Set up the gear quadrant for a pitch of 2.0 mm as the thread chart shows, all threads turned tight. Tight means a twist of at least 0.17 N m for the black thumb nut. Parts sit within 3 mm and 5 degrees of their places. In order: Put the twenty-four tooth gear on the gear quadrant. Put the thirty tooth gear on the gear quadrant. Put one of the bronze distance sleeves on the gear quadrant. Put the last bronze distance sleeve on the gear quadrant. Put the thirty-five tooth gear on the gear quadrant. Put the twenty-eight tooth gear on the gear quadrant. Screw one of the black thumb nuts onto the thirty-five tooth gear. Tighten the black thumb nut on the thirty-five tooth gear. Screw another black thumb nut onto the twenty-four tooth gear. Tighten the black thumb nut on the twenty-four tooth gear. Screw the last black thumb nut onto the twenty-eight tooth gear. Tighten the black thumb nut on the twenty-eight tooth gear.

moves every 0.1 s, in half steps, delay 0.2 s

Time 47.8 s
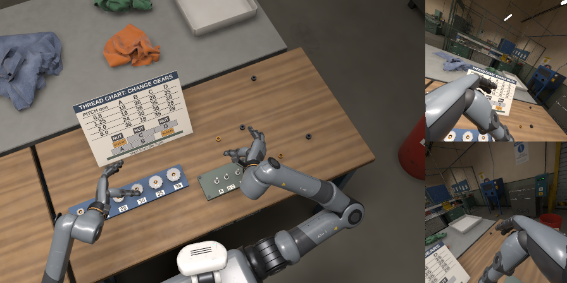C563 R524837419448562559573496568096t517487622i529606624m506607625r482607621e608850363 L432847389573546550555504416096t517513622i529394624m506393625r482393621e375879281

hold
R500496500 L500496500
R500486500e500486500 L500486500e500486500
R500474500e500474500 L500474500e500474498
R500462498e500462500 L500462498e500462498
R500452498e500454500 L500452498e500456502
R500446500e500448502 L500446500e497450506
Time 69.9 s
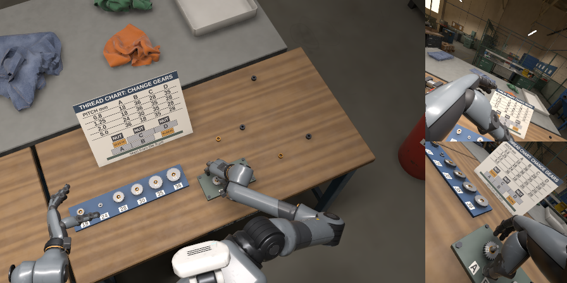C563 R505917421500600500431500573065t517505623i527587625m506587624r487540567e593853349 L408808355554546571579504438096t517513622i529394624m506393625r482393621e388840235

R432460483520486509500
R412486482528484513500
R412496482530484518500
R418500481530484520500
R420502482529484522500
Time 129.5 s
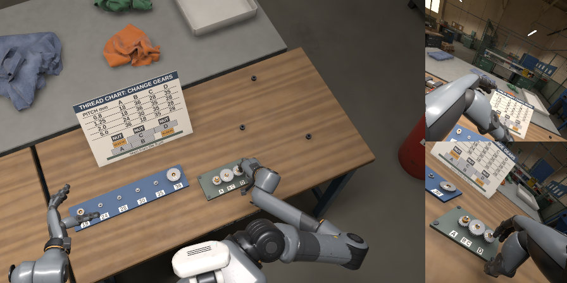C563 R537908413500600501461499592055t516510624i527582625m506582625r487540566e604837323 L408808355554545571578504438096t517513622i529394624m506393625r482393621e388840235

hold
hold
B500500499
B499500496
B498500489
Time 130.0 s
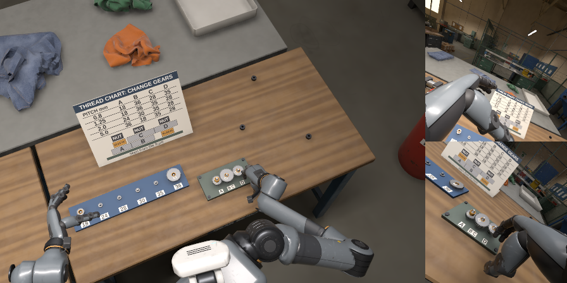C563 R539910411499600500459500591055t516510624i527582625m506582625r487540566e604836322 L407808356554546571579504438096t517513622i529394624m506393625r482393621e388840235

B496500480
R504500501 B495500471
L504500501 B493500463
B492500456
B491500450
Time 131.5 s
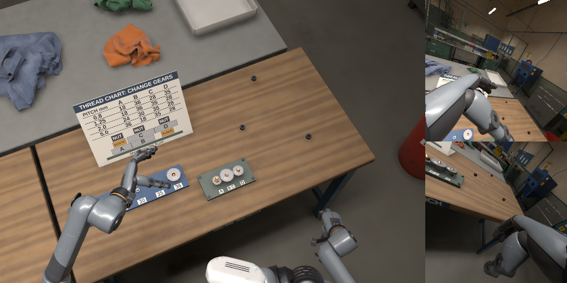C563 R607910363499600500511500599055t516510624i527582625m506582625r487540566e618835254 L465808382582546534537504407096t517513622i529394623m506393625r482393621e388840288

B484501416
B485501417
B485501419
B485501422
B486501427
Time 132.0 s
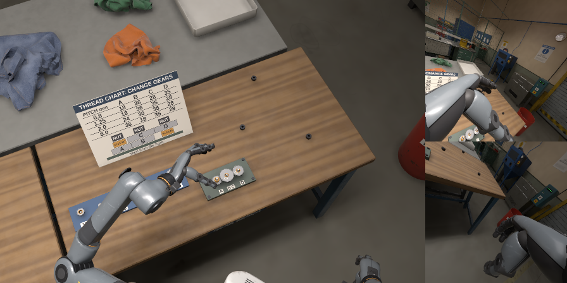C563 R634910316499600500544500590055t516510624i527582625m506582625r487540566e606835206 L507808382589546504503504400096t517513622i529394623m506393625r482393621e404840323

B487501431
B488501437
B489501443
R499500502 B490501449
B491501456
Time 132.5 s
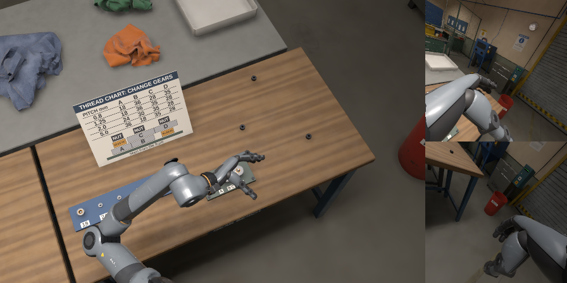C563 R643910276499600500566500575055t516510624i527582625m506582625r487540566e588835178 L537808372587546481477504403096t517513622i529394623m506393625r482393621e422840341

L497500500 B493501463
B495501471
R501500503 B496501479
B497501487
R500500504 L498500503 B499501494
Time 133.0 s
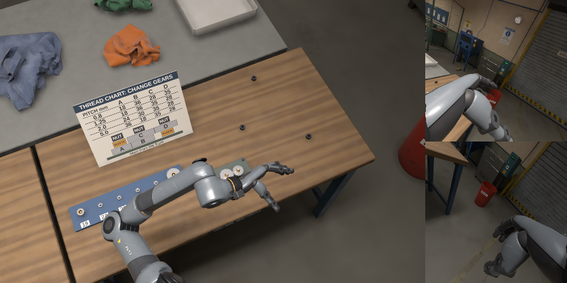C563 R643910253499600501576500565055t516510624i527582625m506582625r487540566e576835165 L552808364583546469463504407096t517513622i529394624m506393625r482393621e432840349

B504501498
B512501498
B522500495
L505504507 B531500491
R504502505 B539500488
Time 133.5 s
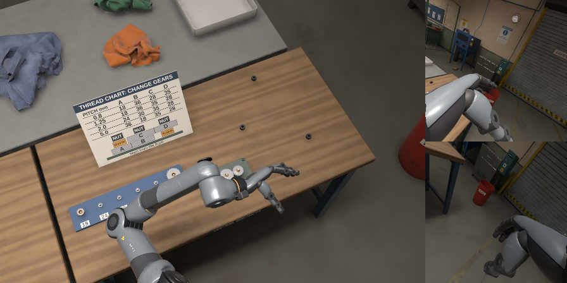C563 R644909254500600501577500564055t516510624i527582625m506582625r487540566e577836169 L555807365583545468462504408096t517513622i529394624m506393625r482393621e435840353

B547500487
B553499485
B559499484
B564499484
B567499485
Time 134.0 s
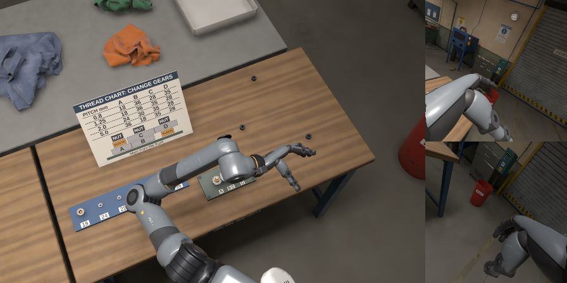C563 R657910269500600501579500561055t516510624i527582625m506582625r487540566e587835188 L572808384582545465458504409096t517513622i529394624m506393625r482393621e453840378

B569499483
B570498483
B569498484
B568498486
B564499488
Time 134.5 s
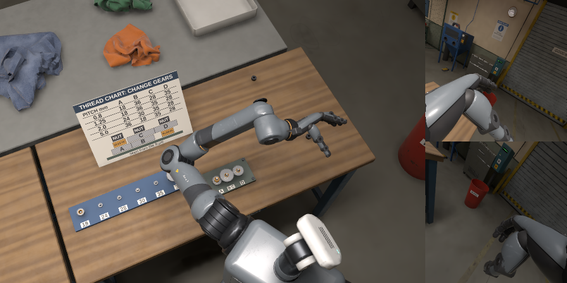C563 R675910290500600500582500557055t516510624i527582625m506582625r487540566e600835210 L596808409580546461454504411096t517513622i529394623m506393625r482393621e475840406

R500500500 B559499488
B554499489
B547499490
B539499493
B531499495
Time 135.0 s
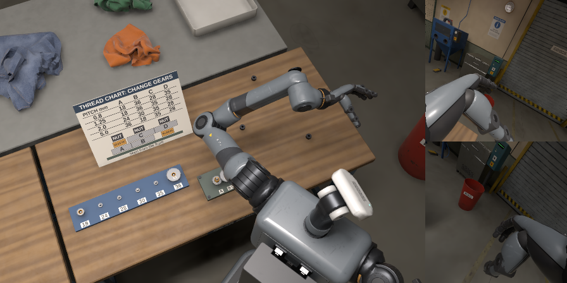C563 R697910312499600500585500552055t516510624i527582625m506582625r487540566e618836237 L625808435577546456449504414096t517513622i529394623m506393625r482393621e505840440

B522499497
B512499499
B504499502
B500499507
B500499513
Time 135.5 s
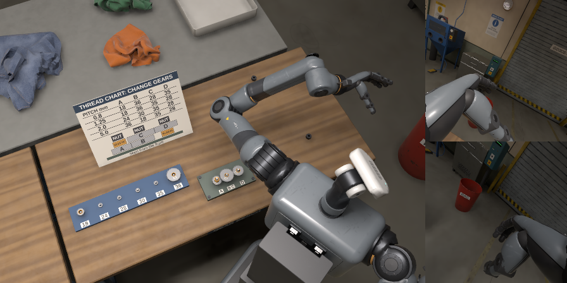C563 R705910319499600500586500551055t516510624i527582625m506582625r487540566e624836244 L635808444577546455447504415096t517513622i529394623m506393625r482393621e513840449

B500499521
B501499528
L500502504 B501500535
R499500502 B501500541
B501500548
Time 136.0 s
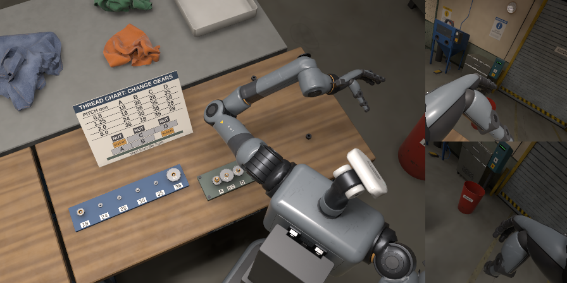C563 R705910326500600501583500556055t516510624i527582625m506582625r487540566e629836247 L628808447579546459453504412096t517513622i529394623m506393625r482393621e506840445

R498498499 L496498498 B501500554
B501500559
R501500503 B501500564
B502500569
B502500574
